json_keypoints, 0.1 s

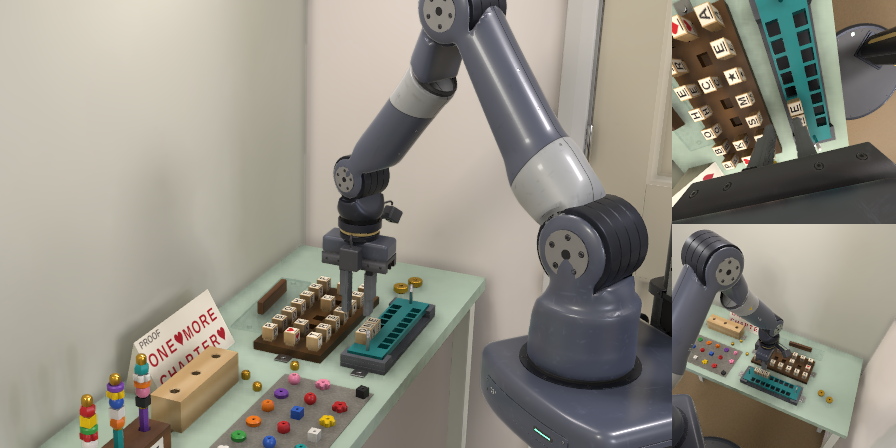R 203 -397 75, 0 0 -100, -67 75 0, 27. Base. Camera 940 1095 836, -40 -85 -35, -91 42 2
{"arm": {"points": [202.7, -397.7, 194.8, 218.9, -414.9, 74.9, 187.7, -380.0, 74.8]}, "base": [0.0, 0.0, 0.000]}

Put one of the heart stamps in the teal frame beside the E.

{"arm": {"points": [243.4, -407.0, 193.3, 259.5, -424.2, 73.3, 228.3, -389.3, 73.3]}, "base": [0.1, 0.2, 0.000]}
